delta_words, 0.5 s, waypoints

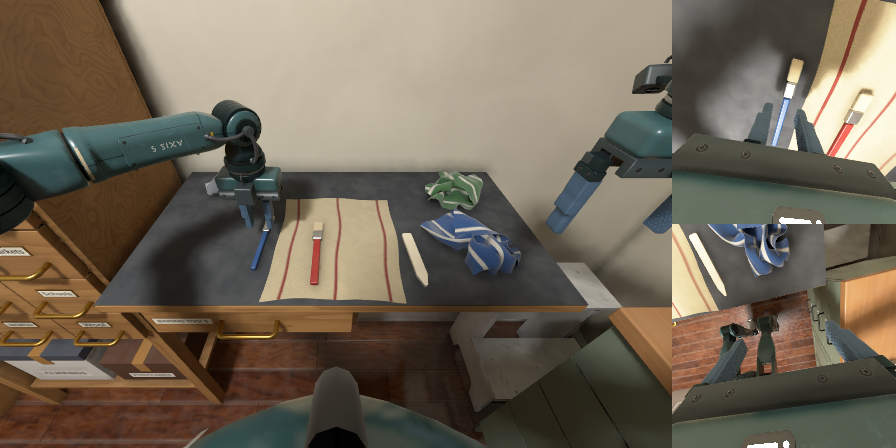R 324 214 242, 0 100 0, 100 0 0, 110. L -160 382 431, -1 100 0, 100 1 -3, 32. Base. Head 0 42. Camera 1290, 0 67 74, 100 0 0

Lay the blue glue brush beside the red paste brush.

L down 36 near 4 cw 1 B500500500
